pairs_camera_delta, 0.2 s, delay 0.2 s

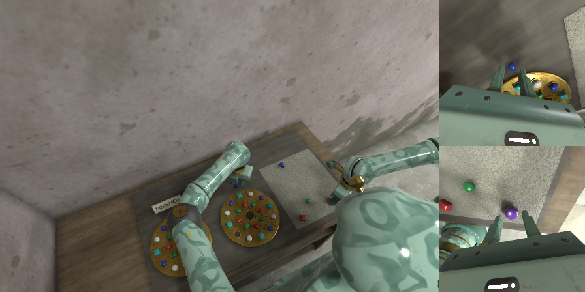R 448 197 909, 5 59 81, 70 -60 39, 42. L 70 149 979, 5 60 80, 93 25 -25, 30. Base. Camera 928, -6 -59 -80

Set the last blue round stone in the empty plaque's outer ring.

R: position x=+0 y=+0 z=+0 | L: position x=+2 y=+10 z=+15 | base forward=+0 left=+0 turn_left=+0.0
